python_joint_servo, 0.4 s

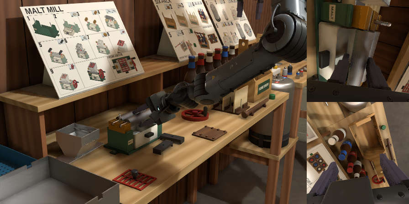R joints -36 117 19 117 -60 10 -124, 396 -419 1174, 3 2 -100, -98 22 -2, 94. L joints -28 34 -11 94 9 -7 -57, 408 388 893, 85 1 -53, 53 0 85, 39. Torso joints 708. Base. Camera -347 1329 1332, 57 -76 -30, -80 -60 0
right.servo_j([-0.631, 2.042, 0.323, 2.048, -1.053, 0.169, -2.171])
right.gripper.move(0.094)
left.servo_j([-0.488, 0.590, -0.194, 1.635, 0.164, -0.121, -0.987])
left.gripper.move(0.039)
torso.move(0.708)
base.move(0.000, 0.000, 0.000)

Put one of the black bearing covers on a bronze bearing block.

right.servo_j([-0.630, 2.042, 0.323, 2.048, -1.053, 0.169, -2.172])
left.servo_j([-0.587, 0.621, -0.172, 1.821, 0.205, -0.381, -1.037])
left.gripper.move(0.046)
